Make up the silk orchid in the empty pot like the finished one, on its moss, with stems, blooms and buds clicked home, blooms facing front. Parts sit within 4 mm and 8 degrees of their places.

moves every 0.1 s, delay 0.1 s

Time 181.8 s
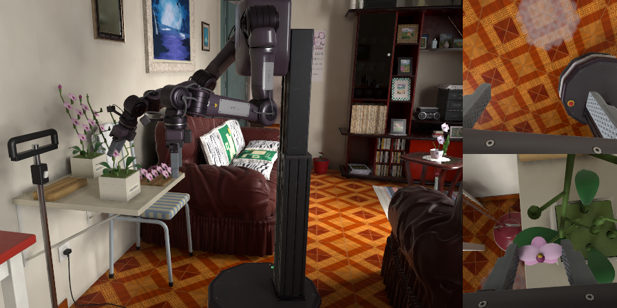C513 R382580604452587512522499598047e467513663 L458572514500600500493500600110e525534573

R502496502
hold
hold
hold
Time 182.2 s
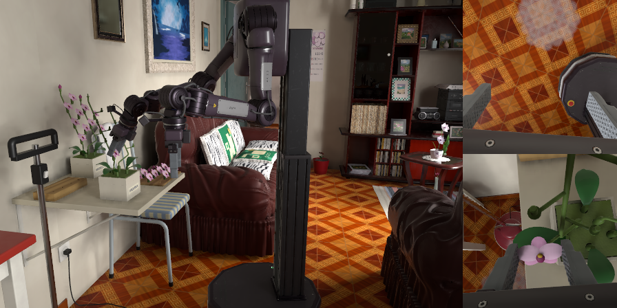C513 R382580604452587511522499598047e468514664 L458572514500600500493500600110e525534573

hold
R502499502
hold
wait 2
R501499501
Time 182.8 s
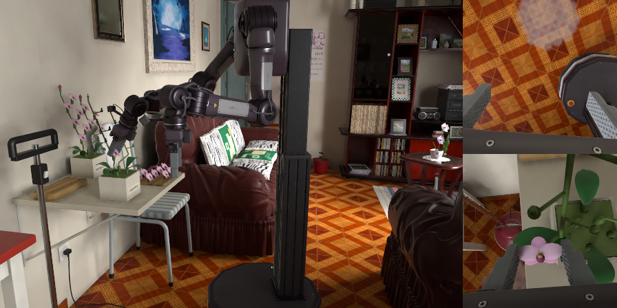C513 R382580604452587511522499598047e468514664 L458572514500600500493500600110e525534573

hold
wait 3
R502499502500500500510
R502499502500500500504
hold
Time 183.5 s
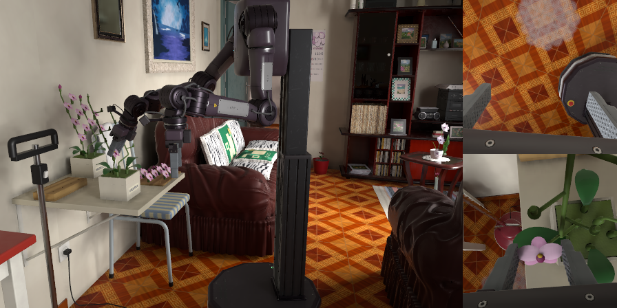C513 R382580604452587511522499598047e468514664 L458572514500600500493500600110e525534573

hold
hold
hold
hold
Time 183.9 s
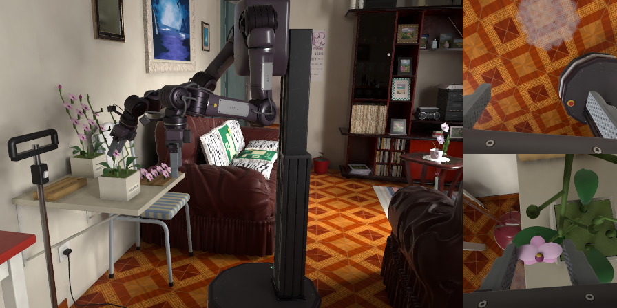C513 R382580604452587512522499598051e468514664 L458572514500600500493500600110e525534573

R504490500
R508481499500500501500
R513478500
R517479503
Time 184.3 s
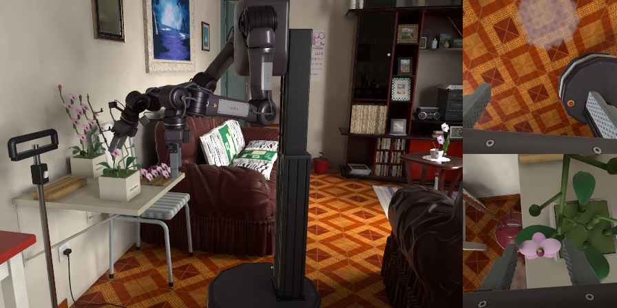C513 R385573603452587511522499598051e468516667 L458572514500600500493500600110e525534573

R522486515
R526493527
R528503537
R527509542
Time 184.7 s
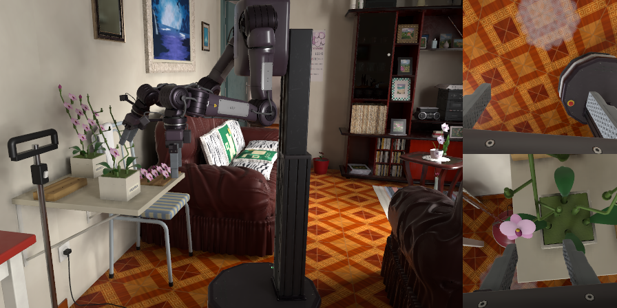C513 R396570613452587511522499598051e474522682 L458572514500600500493500600110e525534573

R526514544
R524516543500499500500
R523518542
R523519543
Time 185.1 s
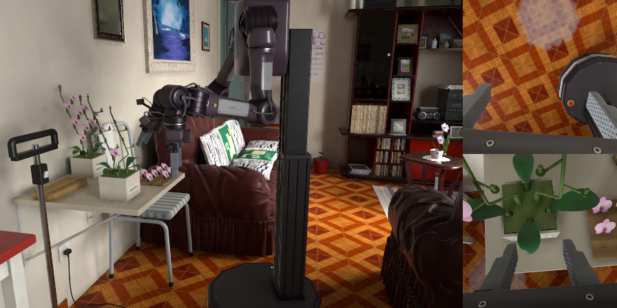C513 R406577632452587511521500598051e484526701 L458572514500600500493500600110e525534573

R522520543
R520520542
R520521542
R520523542e523492531
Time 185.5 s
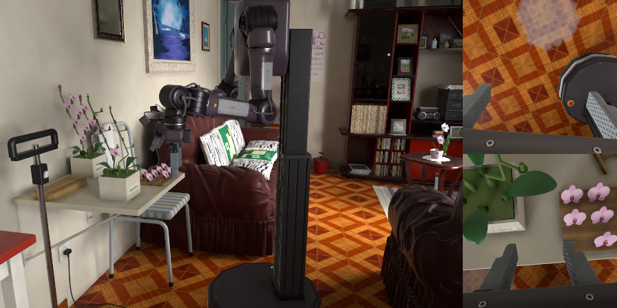C513 R415586651452587511521500598051e496525716 L458572514500600500493500600110e525534573

R518524542
R517525541
R516527540
R513529539500500501500
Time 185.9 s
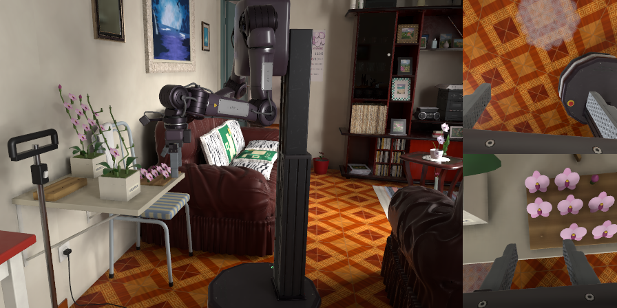C513 R423598669452587511521500598051e506520727 L458572514500600500493500600110e525534573

R506531533
R500532526
R496526515
R494517505
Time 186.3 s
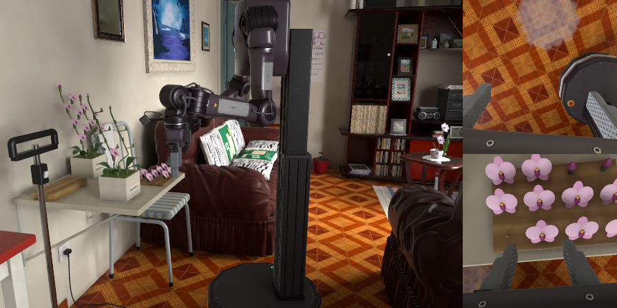C513 R423611680451587511521500598051e508520728 L458572514500600500493500600110e525534573

R496508500
R500502500
hold
hold
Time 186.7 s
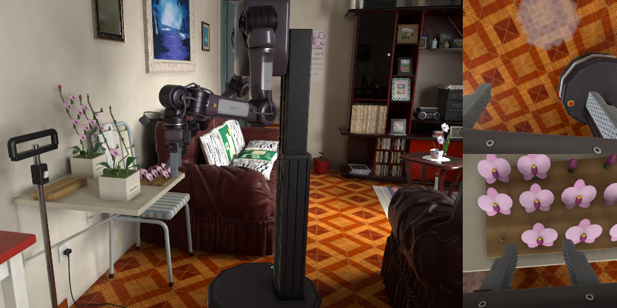C513 R422614680451586511521500598051e507521727 L458572514500600500493500600110e525534573

hold
hold
R500500499
hold
hold
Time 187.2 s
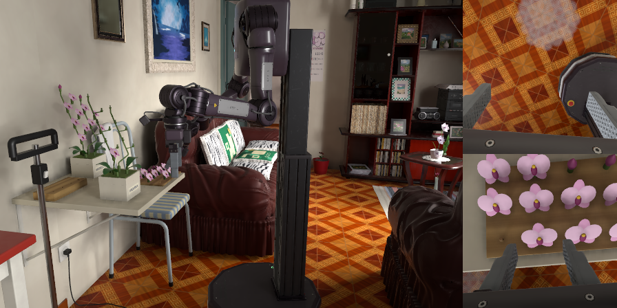C513 R422614680451587511521500598051e507521727 L458572514500600500493500600110e525534573

R501499500
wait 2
R495502502
R488505503
R486510503499499500500
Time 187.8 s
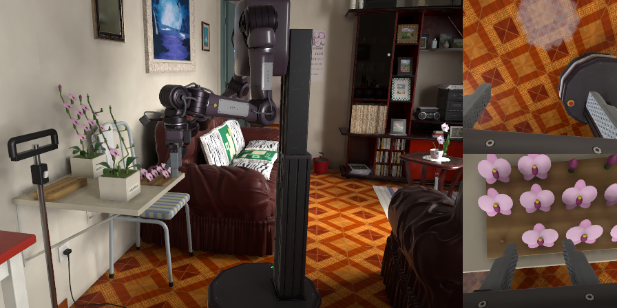C513 R420614681451586511521500598051e506521725 L458572514500600500493500600110e525534573

R489515503e489504491
R494515502
R499513501
R501511499
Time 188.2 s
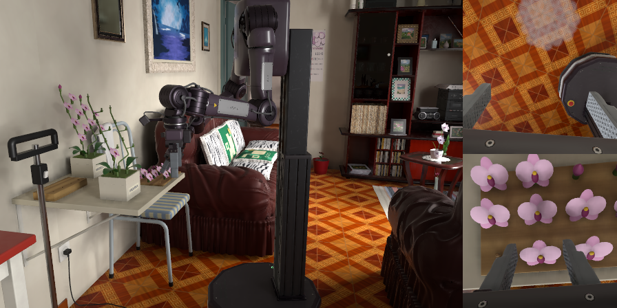C513 R416621682451587510520501598051e503523722 L458572514500600500493500600110e525534573

R501509500
R501506500
hold
hold
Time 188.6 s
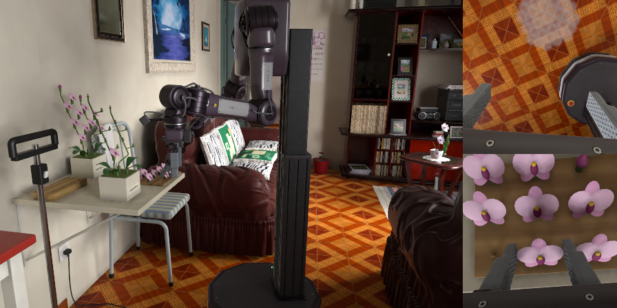C513 R416624681451587510520501598051e502524720 L458572514500600500493500600110e525534573

R501499501500500500494
hold
hold
R501499500
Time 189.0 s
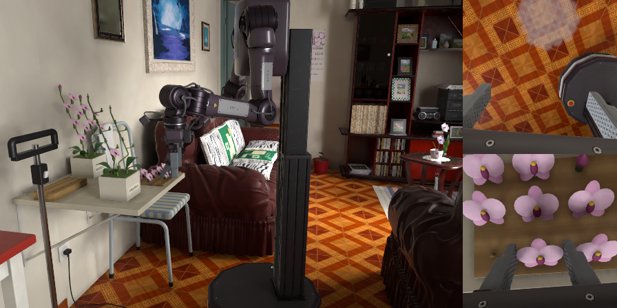C513 R416624682451587510520501598051e502524720 L458572514500600500493500600110e525534573

hold
R501499500500500500494
hold
R501499500500500500494
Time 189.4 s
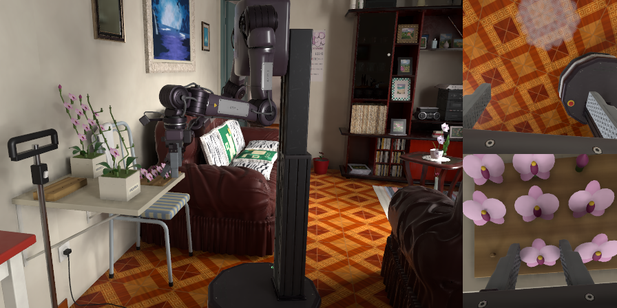C513 R416624681451587510520500598042e502524720 L458572514500600500493500600110e525534573

hold
R501500500500500500494
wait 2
R501500500500500500504
R501500500500500500504
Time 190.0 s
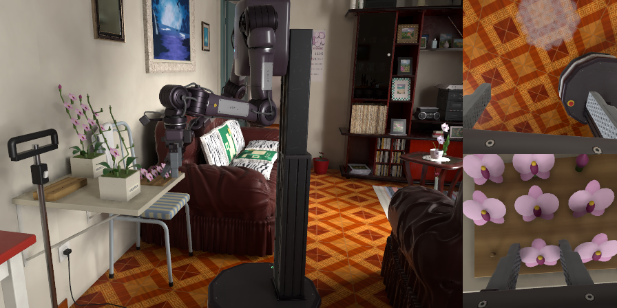C513 R416624681451587510520500598044e502524720 L458572514500600500493500600110e525534573

R501500500500500500504
R501500500500500500504
R501500500500500500504
hold
R500500500500500500504
hold
R501500501500500500504
hold
R501498501
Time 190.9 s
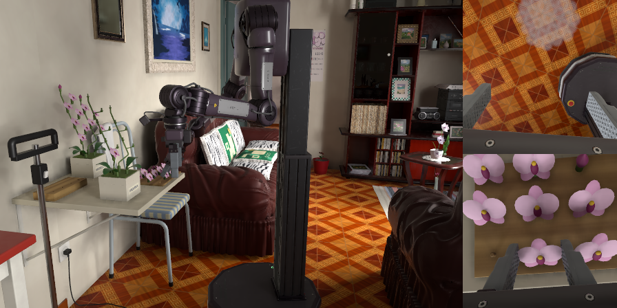C513 R416624681451587510520500598047e502524720 L458572514500600500493500600110e525534573

R500492500
R499483499
R498471496
R495461492
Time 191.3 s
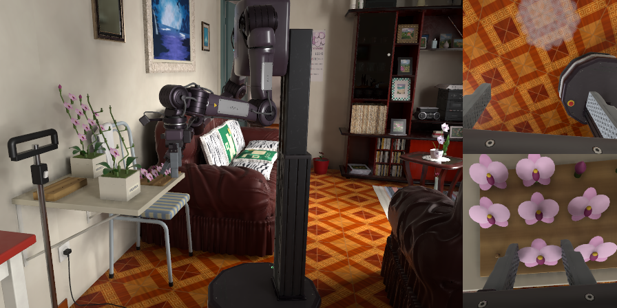C513 R416617681451587510520500598047e504522723 L458572514500600500493500600110e525534573

R489456487e496495506
R486455482e493498500
R482454479e492503493
R482455477e490506487
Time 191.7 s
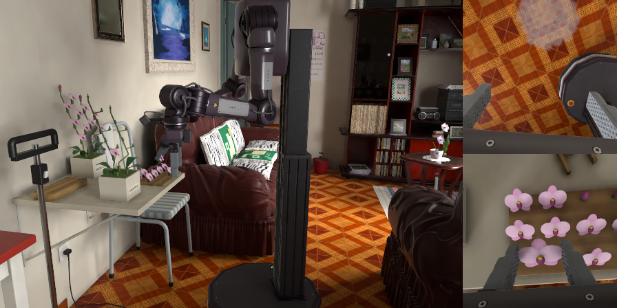C513 R409597673451587510520500598047e502522724 L458572514500600500493500600110e525534573

R481457476500500499500e488508482
R481458474
R480459474
R479460473
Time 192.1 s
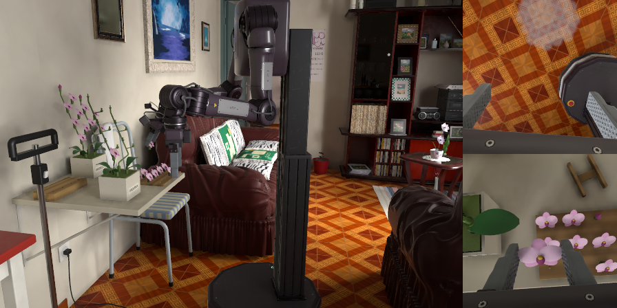C513 R400579662452587510520500598047e496525715 L458572514500600500493500600110e525534573

R478463472
R478468472499500500500
R482483477
R487498483
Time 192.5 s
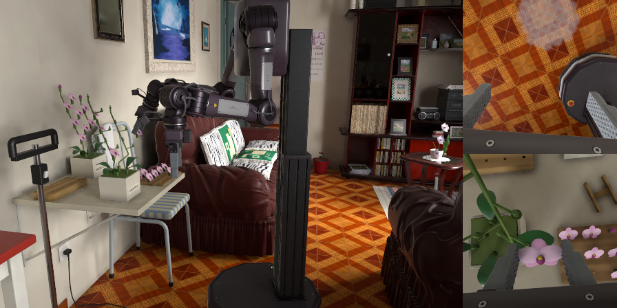C513 R391566650452587509520501598047e486526702 L458572514500600500493500600110e525534573

R494510492
R499515499
R501511501
hold
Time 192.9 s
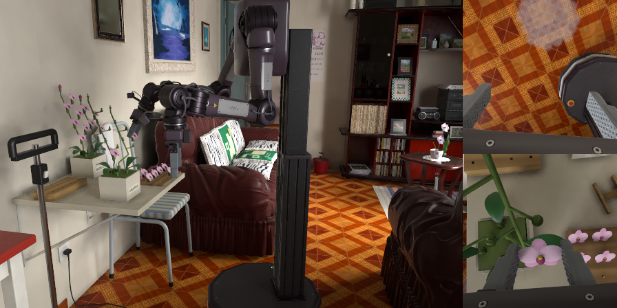C513 R389571648452587509520501598047e484525702 L458572514500600500493500600110e525534573

hold
hold
R501501501
R502502502501500501500
R502504502
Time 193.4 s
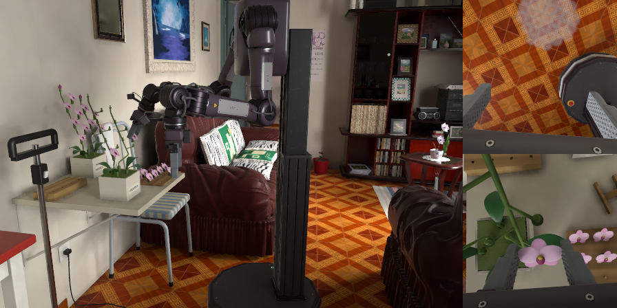C513 R389572648452587510520500598047e484525702 L458572514500600500493500600110e525534573

R501504501
R501504501
R501504500
R501504501
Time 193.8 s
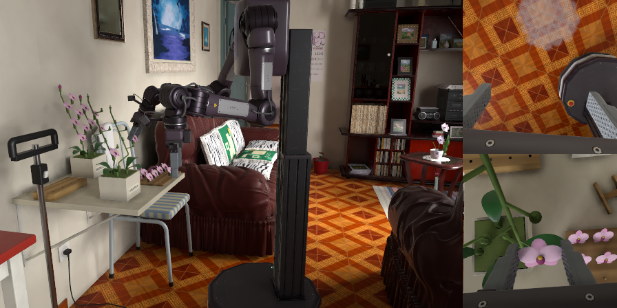C513 R389574648451587510520500598047e483525703 L458572514500600500493500600110e525534573

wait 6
R502499501
hold
hold
R501504502
